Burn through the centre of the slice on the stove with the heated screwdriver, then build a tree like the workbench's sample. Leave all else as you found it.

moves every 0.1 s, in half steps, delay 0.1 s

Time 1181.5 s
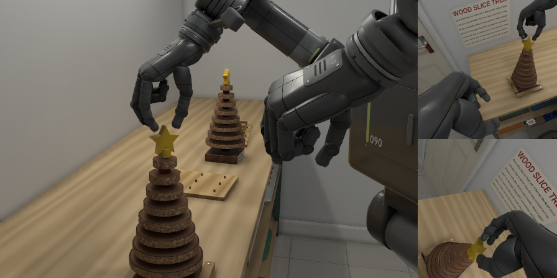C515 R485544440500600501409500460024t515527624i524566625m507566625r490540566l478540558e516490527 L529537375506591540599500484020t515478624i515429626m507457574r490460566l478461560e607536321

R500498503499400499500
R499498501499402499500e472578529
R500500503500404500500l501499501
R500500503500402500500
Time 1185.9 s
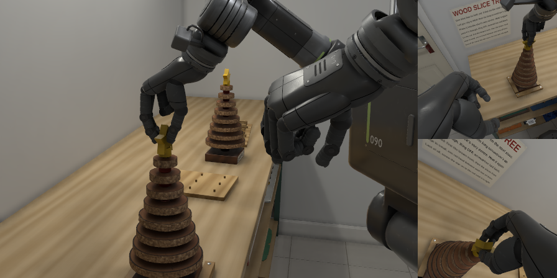C515 R484550440500600501422500562008t514536623i524559625m506560624r490543556l478542551e514489502 L529537375506591540599500484020t515478624i515429626m507457574r490460566l478461560e607536321

R502498504500588500500m500489495e514498428
R502498504500560500500t502511496i499494498m500495498e519490449
R503498503500528500500t500499500i500501500m499500500
Rm499501500
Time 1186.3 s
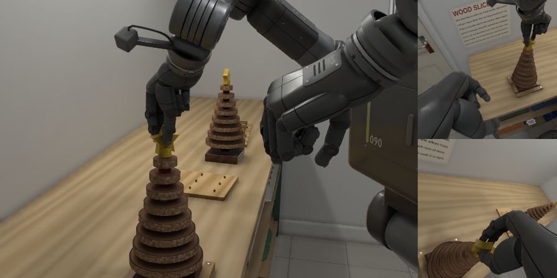C515 R484550440500600501457499590010t514535623i524559625m506561625r490543556l478542551e517488491 L529537375506591540599500484020t515478624i515429626m507457574r490460566l478461560e607536321

R502498504500500500500t500499500i500502500m500501500
R502498504t500499500i500502500m500502500
Rt500498500i500504500m500503500
Rt500497500i500504500
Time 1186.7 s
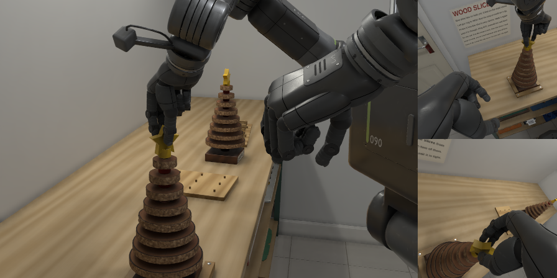C515 R485550440500600501457499590015t515532624i524561625m506563625r490543556l478542551e517488491 L529537375506591540599500484020t515478624i515429626m507457574r490460566l478461560e607536321

Rt500498499
Rt500498500r500499501l500499501
Rt500498500i500501500m501501500r500499502l500500503
R501490501t500498501i500501500r500498506l500499503
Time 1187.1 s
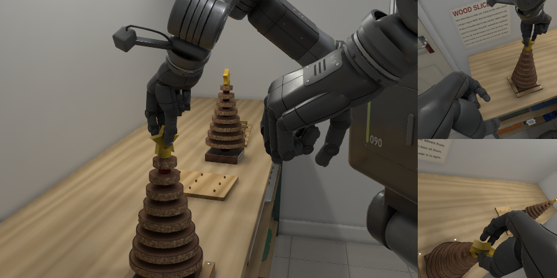C515 R484550440500600501457499590021t514529623i524565625m506565625r490542557l478541552e517488491 L529537375506591540599500484020t515478624i515429626m507457574r490460566l478461560e607536321

R501476501r500499504l501498506
R503470503499480501500m500501500r500499506l501499503
R502472504500448500500t501499500i499501500r500499505l500500503
R502478504500422500500l500500502e504480559
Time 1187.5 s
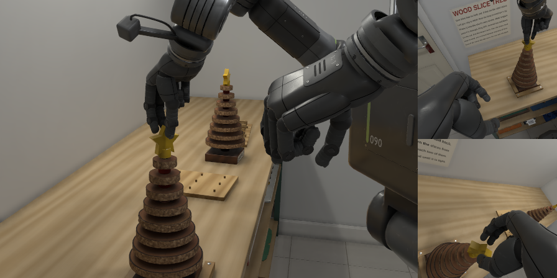C515 R485546440500600501448499585023t514528624i524566625m506566625r490541563l478540557e518487492 L529537375506591540599500484020t515478624i515429626m507457574r490460566l478461560e607536321

R502488504500406500500e500486575
R502496504500400500500r500500501e495498586
R500498503499398499500l501500501
R501500501499396499500
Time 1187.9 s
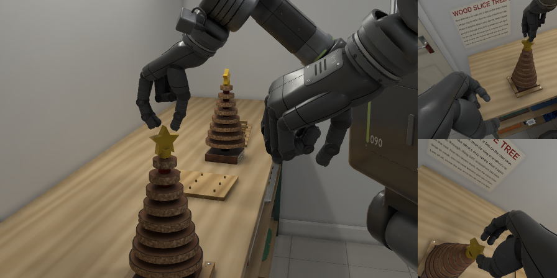C515 R484544440500600501403500524024t515527624i523566625m506566625r490540566l478540559e517485513 L529536375506591540599500484020t515478624i515429626m507457574r490460566l478461560e607536321

R503500503500396500500l501499501e486536595
R503498503500398500500
R500496503500398500500
R500500503500398497500e486560567
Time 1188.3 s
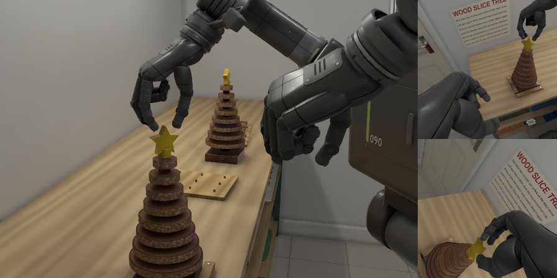C515 R485544440499600501408500460024t515527624i523566625m506566625r490540566l479539559e515491527 L529536375506591540599500484020t515478624i515429626m507457574r490460566l478461560e607535321

R500500503500400497500
R500498503499400499500e475576529
R500498503500402500500
R499500504500402500500
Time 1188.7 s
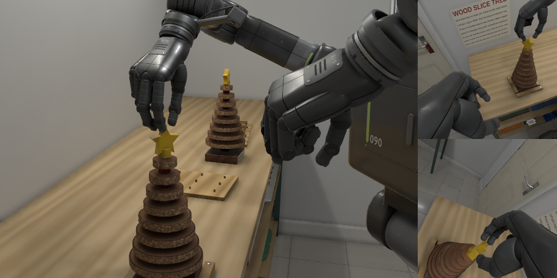C515 R485544440500600501458501409024t515527624i523566625m506566625r490540566l479539559e511505538 L529537375506591540599500484020t515478624i515429626m507457574r490460566l478461560e608536321

R500498503500400500500
R501500501499400499500
R503500500500408500500
R503500500500432500500
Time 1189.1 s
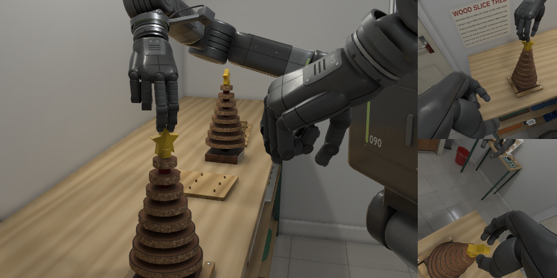C515 R484544440500600500528500404024t515527624i523566625m506566625r490540566l479539559e505517532 L529536375506591540599500484020t515478624i515429626m507457574r490460566l478461560e607536321

R501498501500464500500
hold
hold
hold
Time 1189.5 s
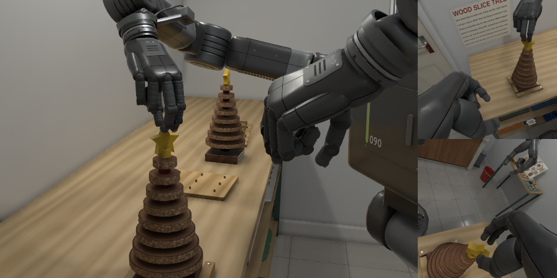C515 R484544440500600500550500413024t515527624i523566625m506566625r490540566l479539559e502520524 L529537375506591540599500484020t515478624i515429626m507457574r490460566l478461560e607536321

hold
R503514503500496500500e500504503
R503528503500494500500e500508506
R502530504
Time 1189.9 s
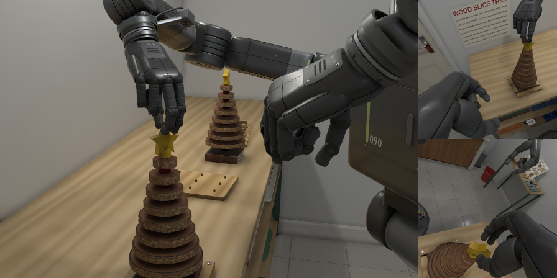C515 R485546440500600501551501414024t515527624i523566625m506566625r490540566l479539559e502520525 L529537375506591540599500484020t515478624i515429626m507457574r490460566l478461560e607536321

R502520504t500502500i500499500m500498500
R502510504500498500500t500507500i500493500m500492500
Rt500502500i500499500m500499500
R501498501t501510498i500496499m500496499r500500498l500500499
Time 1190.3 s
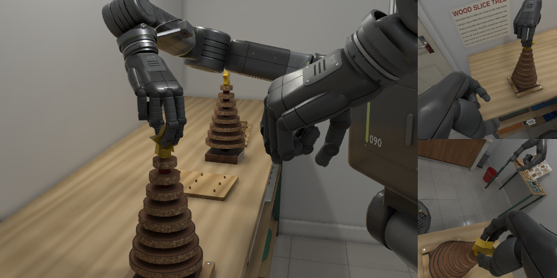C515 R485550441500600501553501415016t515531624i523563625m506562625r490540566l479539559e502522525 L529537375506591540599500484020t515478624i515429626m507457574r490460566l478461560e607536321

Rt502518494i499493497m500492496r500500497l500500497
Rt503526490i498487496m499487495r500500497l501500497
Rt502522491m499488495r500500497
Rr500500497l501501498
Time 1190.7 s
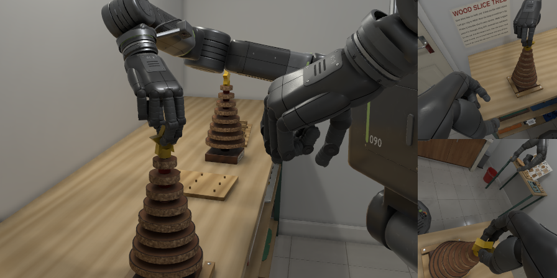C515 R485550440500600501553501415009t516537623i523561624m506561624r490540563l479539557e502522525 L529537375506591540599500484020t515478624i515429626m507457574r490460566l478461560e607536321

R501498501499506501500i499489496m500488495l500500498
R501498501499534501500t502522491r500500497l500500498
R500498503500564500500l500500498
R502498504500588500500r500501497l500501498e525470563
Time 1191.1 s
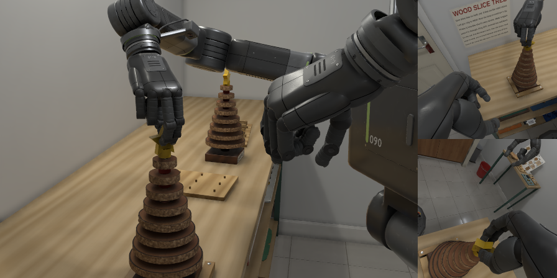C515 R485550440500600501531501405009t516537623i523560624m507561625r490540560l479539554e503521531 L529537375506591540599500484020t515478624i515429626m507457574r490460566l478461560e607536321

R502498504499598501500
R500498503499600501500
R500498503500598500500r500501498l500501498
R500498503500596500500
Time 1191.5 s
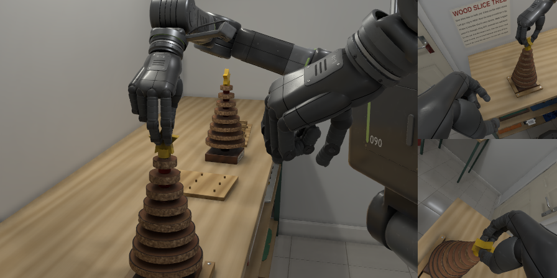C515 R485550440500600501471501404008t515537623i524560624m507561625r490541558l478540553e507514538 L529536375506591540599500484020t515478624i515429626m507457574r490460566l478461560e607536321

R500500503499594501500
R500500503499598501500t503522490r499502499l500501500e511442463
R500500503500602500500
R500500503500604500500e507442423
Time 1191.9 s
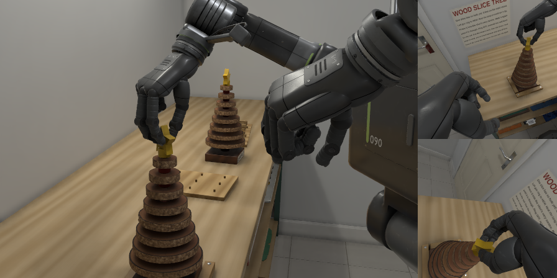C515 R485550440500600501411500454008t516537623i524560624m507561625r490543556l478542551e511500531 L529536375506591540599500484020t515478624i515429626m507457574r490460566l478461560e607536321

R500500503500604500500
R499500504500606500500
R499500504500606500500e508470402
R499500504500606500500e513474399
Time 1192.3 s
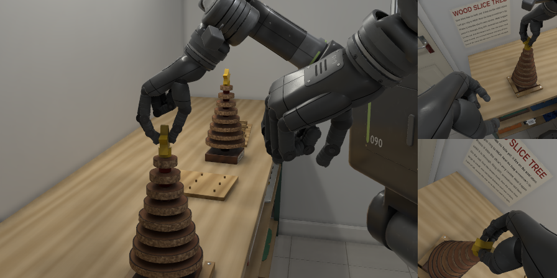C515 R485550440500600500404500528008t516537623i524560624m507560625r489543556l478542551e512492512 L529537375506591540599500484020t515478624i515429626m507457574r490460566l478461560e607536321

R502500504500604500500e522474402
R502500504500598500500
R502500504500590500500t502521491i498490497e513500426
R500500503500562500500t501510497i499495499m499494498e512500447
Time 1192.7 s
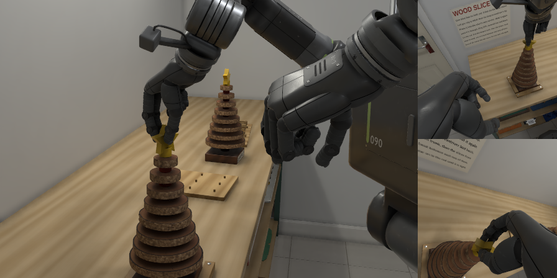C515 R485550440500600500446500584008t516537623i523560624m507561625r489543556l478542551e515489495 L529537375506591540599500484020t515478624i515429626m507457574r490460566l478461560e607536321

R503500503500528500500t500499500i501500500m500499500
Ri500501500m500501500
Rt500499500i500502500m500502500
Rt500499500i500503500m500503500
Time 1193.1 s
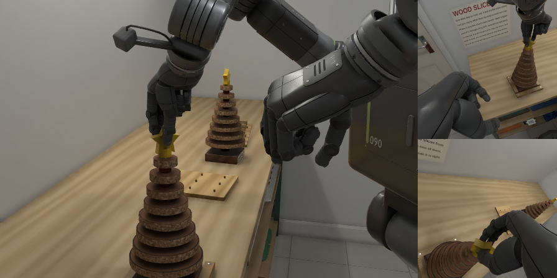C515 R485550440500600501457499590012t516534623i524561625m507562625r489543556l478542551e516489492 L529537375506591540599500484020t515478624i515429626m507457574r490460566l478461560e607536321

Rt500498500i500504500m500504500
Rt500499499i500501500
Ri500499500m500501500
R500488503t499500499
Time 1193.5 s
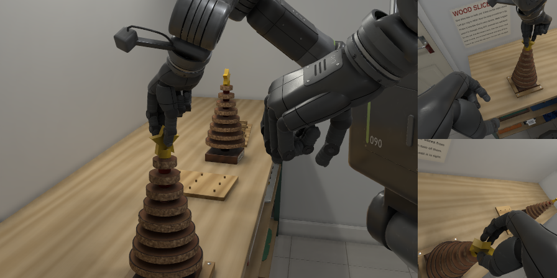C515 R485550440500600501457500590018t516531623i524564625m507565625r489543556l478542551e516489492 L529537375506591540599500484020t515478624i515429626m507457574r490460566l478461560e607536321

R500476503
R501470501500480500500
R501470501500448500500t500501500
R502480504500422500500t500499501i500501500r500499502l500499501e504478559
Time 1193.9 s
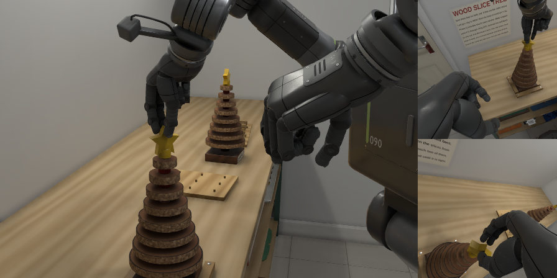C515 R485546440500600501448499585017t515531623i524562625m507565625r489543556l478542551e517487493 L529537375506591540599500484020t515478624i515429626m507457574r490460566l478461560e607536321

R502490504500406500500t500497501i500502500m500501500r500498504l501498503e500486578
R502496504499400499500i500503500r501497505l501498506e493500588
R502498504499396499500t500497501i500503501r500499506l500499504
R501498501499398501500l500500502
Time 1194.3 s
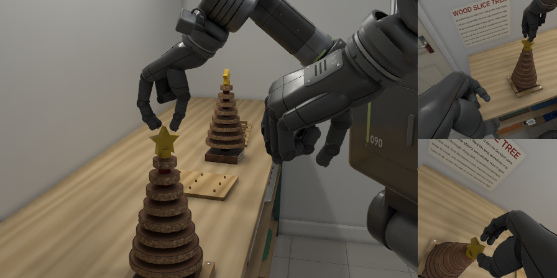C515 R485544440500600500406500533021t515529624i524565625m507566625r490540560l478540555e517485508 L529537375506591540599500484020t515478624i515429626m507457574r490460566l478461560e607536321

R501500501500398500500r500500504l500500502e488536594
R501498501500398500500r500500502
R502498504499398499500r500500502
R502500504499398499500l501500501e487560568
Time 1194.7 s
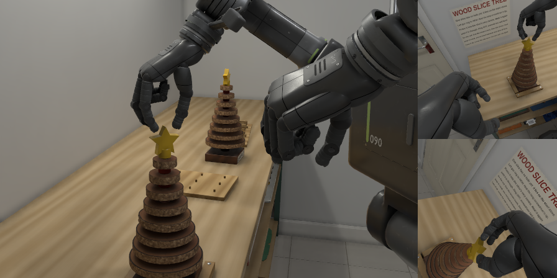C515 R485544440500600501408500460024t515527624i524566626m507566625r490540565l478540558e514492527 L529537375506591540599500484020t515478624i515429626m507457574r490460566l478461560e607536321

R500500503500400500500l501500501
R500498503500402500500e477574527
R500498503499402499500l500499501
R500500503499400499500
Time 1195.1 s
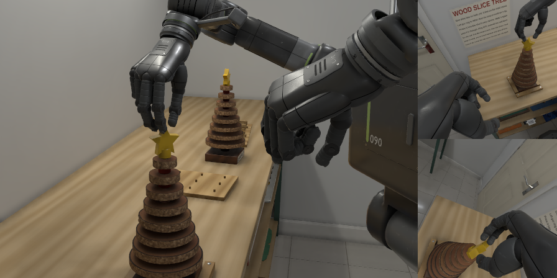C515 R485544440500600501458501409024t515527624i524566626m507566625r490540566l479540559e511506538 L529537375506591540599500484020t515478624i515429626m507457574r490460566l478461560e608536321

R500498503500398500500
R501500501500400500500
R501498501500408500500
R501498501500432500500
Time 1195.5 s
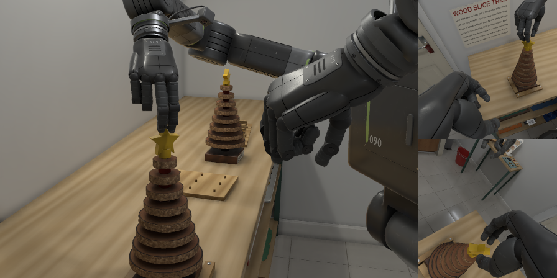C515 R485544441500600500528500404024t515527624i524566626m507566625r490540566l478539559e504518532 L529537375506591540599500484020t515478624i515429626m507457574r490460566l478461560e607536321

R501498501499466501500e494502475
hold
R502498504500498500500
hold
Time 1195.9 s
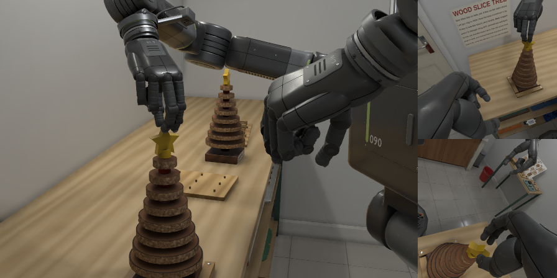C515 R485544441500600500550500413024t515527624i524566626m507566625r490540566l478539559e502519525 L529536375506591540599500484020t515478624i515429626m507457574r490460566l478461560e608536321

hold
R501514501501504501500
R501526501501508501500
R503528503
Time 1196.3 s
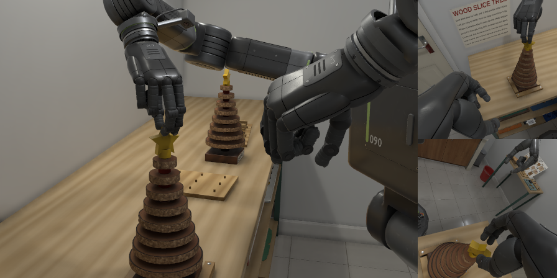C515 R485547440500600501548501412024t515527624i524566626m507566625r490540566l478539559e502521526 L529537375506591540599500484020t515478624i515429626m507457574r490460566l478461560e608536321

R503520503t500503500i500497500m499497500
R500510503t500505500i500494500m499495500
R500502503
Rt500504500i500494500m500495500
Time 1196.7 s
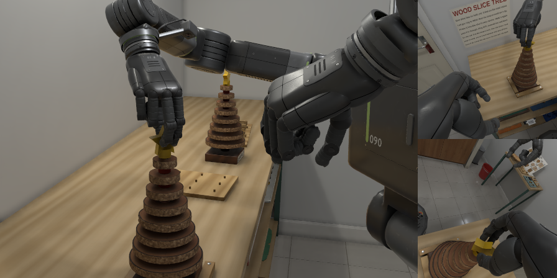C515 R484550440500600501547501412017t515531624i524562626m506563625r490540566l478539559e502522526 L529537375506591540599500484020t515478624i515429626m507457574r490460566l478461560e608536321

R503498503t500504500i500499500m500495500
Rt500504500m501500500
Rt500504499i499496499m500498499
Rt501514495i498490497m500493496r500500498l501501498
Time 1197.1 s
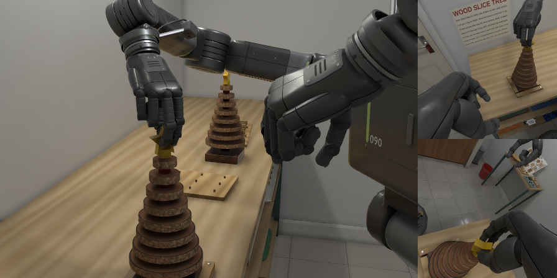C515 R485550440500600501547501412012t515534625i524561626m507561626r490540566l478539559e502522527 L529537375506591540599500484020t515478624i515429626m507457574r490460566l478461560e608536321

Rt502523491i497485495m499487494r500500497
Rt503525489i497484494m499486493l501501497
R500498503499506501500t503525489i498484494m499486494r500500497
R500498503499532501500r500500497l501500498
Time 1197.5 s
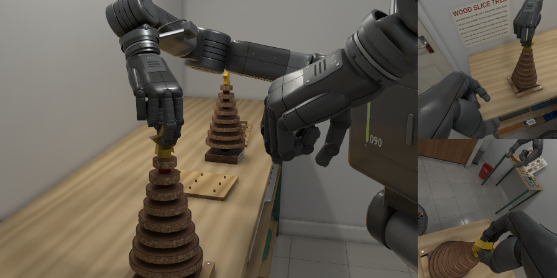C515 R485550440500600501547501411008t515536624i523559626m506559625r490540563l479540557e502522527 L529537375506591540599500484020t515478624i515429626m507457574r490460566l478461560e608536321

R500498503500562500500l500500498e517480549
R502498504500586500500r500500497l500500498
R502498504499596501500t504524490i497487495l500500498
R502498504499600501500t504522491i497488495m499487494r500501497l500501498
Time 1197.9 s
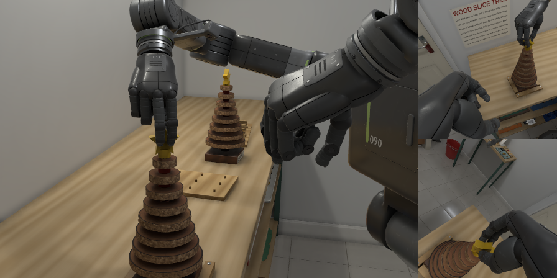C515 R485550440500600501491501400008t514536624i525558625m507560625r490540559l479540554e506517537 L529537375506591540599500484020t515478624i515429626m507457574r490460566l478461560e607536321

R500498503500598500500t504520492i497489496m499488495l500501498e521446512
R500498503500598500500r500501498l500501498
R501500501499598501500t503519493m498489495r500501498
R501500501499600501500i497489496l500501499e509440453
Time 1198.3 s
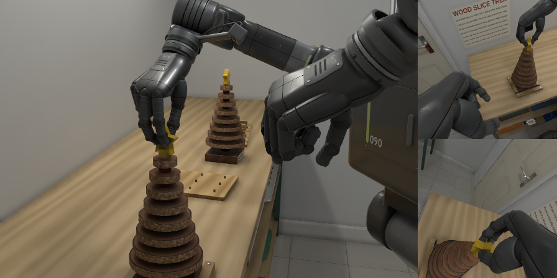C515 R485550440500600501436501424009t515535624i524558625m507560625r490541557l478541552e509509538 L529537375506591540599500484020t515478624i515429626m507457574r490460566l478461560e607536321

R500500503500602500500t504519493r500501499
R500498503500602500500r499501499
R500498503500604500500t504520492e505456408
R500500503499602501500t504522492i498488496m499488495
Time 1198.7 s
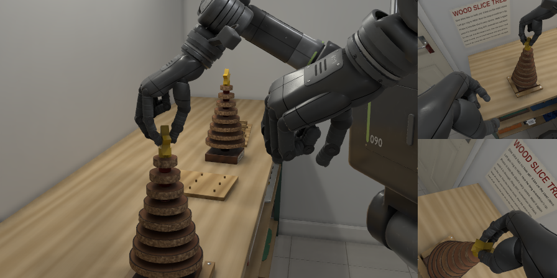C515 R485550440500600501400500496009t515535624i523558626m506559625r490542556l478542551e511495521 L529537375506591540599500484020t515478624i515429626m507457574r490460566l478461560e607536321

R502498504499604501500t504522491i498487495r500501500e509472404
R502500504500602500500e514476405
R503500503500602500500i498488495e522476405
R503498503500596500500
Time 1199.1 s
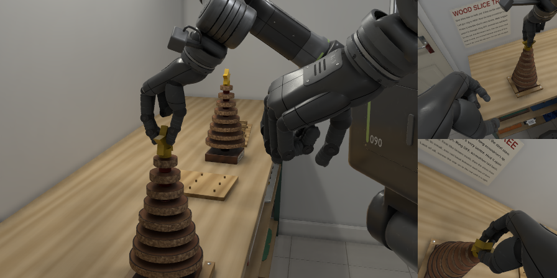C515 R484550440500600500425500566008t515535624i524558626m505559625r490543556l478542551e514490501 L529537375506591540599500484020t515478624i515429626m507457574r490460566l478461560e607536321

R503500503500582500500t503518493i498490496m500491495e517494430
R502500504500554500500t501508498i499496499m500496499e517490453
R504498504t500499500i500501500m500501500
hold
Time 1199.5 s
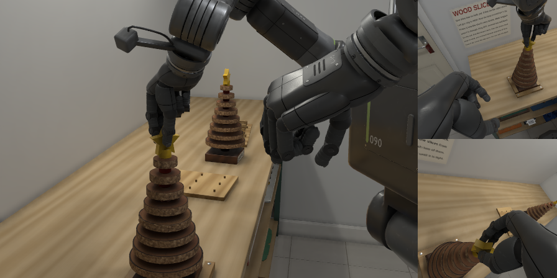C515 R484550440499600501457499590010t515534624i524558626m506559625r490543556l478542551e516488492 L529537375506591540599500484020t515478624i515429626m507457574r490460566l478461560e607536321

Rt500499500i500502500m500502500
Rt500499500i500502500m500502500
Rt500496500i500505500m500504500
Rt500494500i500506500m500505500r500500503l500500503
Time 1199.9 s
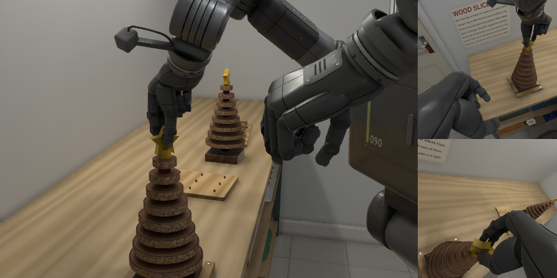C515 R485550440500600501457499590014t515532624i524561626m506562626r490543556l478542551e517488491 L529536375506591540599500484020t515478624i515429626m507457574r490460566l478461560e607536321

Rt500495500r500498506l501498505
Rt500498500r500496505l501498506
Rm501501500r500498505l500499503
R500488503r500501503l500500502
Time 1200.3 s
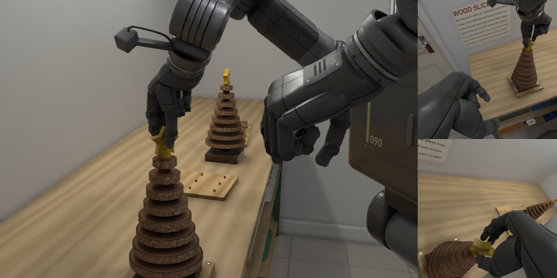C515 R485550440500600501456499590024t515527624i524566626m506566626r490540562l478540556e517488491 L529537375506591540599500484020t515478624i515429626m507457574r490460566l478461560e607536321

R500474503r500501503l500500502
R501468501500474500500r500500502
R503472503500442500500
R502482504500416500500r500499501l501499501e504480565
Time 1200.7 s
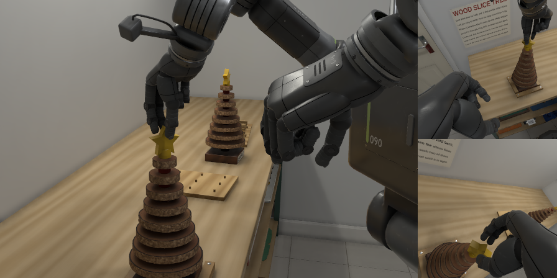C515 R485546440500600501445499584024t515527624i524566626m507567626r490541565l478540559e517487493 L529537375506591540599500484020t515478624i515429626m507457574r490460566l478461560e607536321

R502490504500404500500e499488579
R502496504500400500500e493500588
R501498501499398499500
R501500501499396499500
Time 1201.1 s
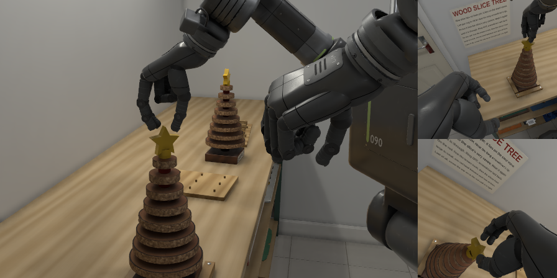C515 R485544440500600500402500520024t515527624i524566626m507567626r490540566l479539559e516486514 L529536375506591540599500484020t515478624i515429626m507457574r490460566l478461560e607536321

R502500504500396500500e489538598
R502498504500396500500
R503498503500398500500
R500498503500400500500
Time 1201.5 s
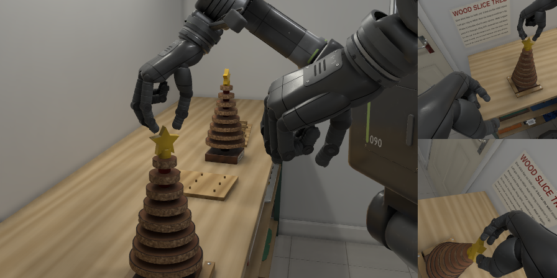C515 R485544440500600501415500448024t515527624i524566626m507567626r490540566l479539559e514496532 L529536375506591540599500484020t515478624i515429626m507457574r490460566l478461560e607536321

R500498503499402499500
R499500501500402497500
R499500501500402500500e470574502
R500500503500400500500
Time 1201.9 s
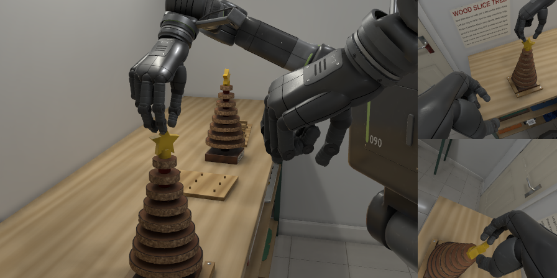C515 R485544440500600501469501405024t515527624i524566626m507567626r490540566l479539559e509510538 L529536375506591540599500484020t515478624i515429626m507457574r490460566l478461560e607536321

R500500503500398500500
R501498501500402500500e473536447
R501498501500410500500
R503498503500436500500
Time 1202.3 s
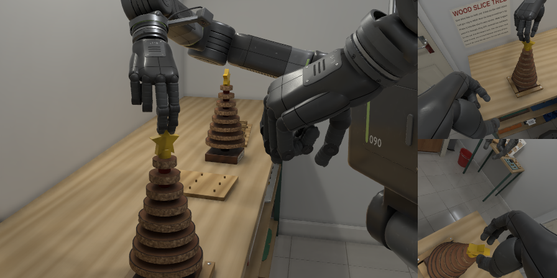C515 R484544440500600501531501405024t515527624i524566626m507567626r490540566l479539559e504518531 L529537375506591540599500484020t515478624i515429626m507457574r490460566l478461560e607536321

R503498503500470500500
hold
hold
hold
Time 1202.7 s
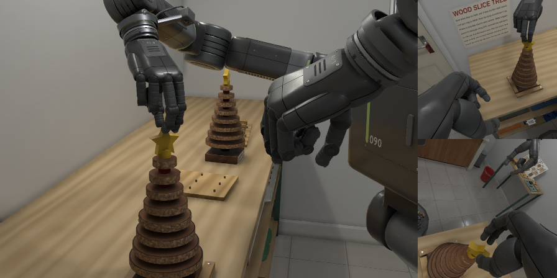C515 R485544440500600500550500413024t515527624i524566626m507567626r490540566l479539559e502520525 L529537375506591540599500484020t515478624i515429626m507457574r490460566l478461560e607536321

hold
R500514500500504500500
R500528503497508500500e500508514
R502530504
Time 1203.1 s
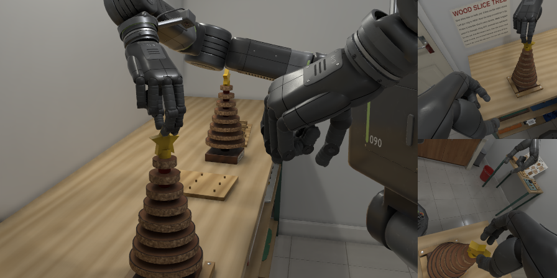C515 R484547440500600500547500412024t515527624i524566626m507567626r490540566l479539559e502521526 L529537375506591540599500484020t515478624i515429626m507457574r490460566l478461560e607536321

R502520504t500503500i500496500m500497500
Rt500505500i500494500m500494500
R501502501i500494500
Rt500504500i500494500m500494500
